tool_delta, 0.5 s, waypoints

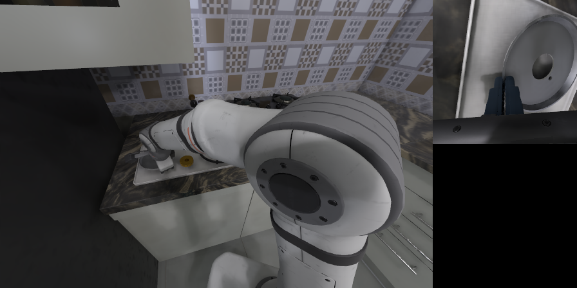R -216 443 399, -23 91 34, -51 -41 76, 2. Camera 479, 0 64 77, 100 0 0

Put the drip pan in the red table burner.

R495515464500500500498
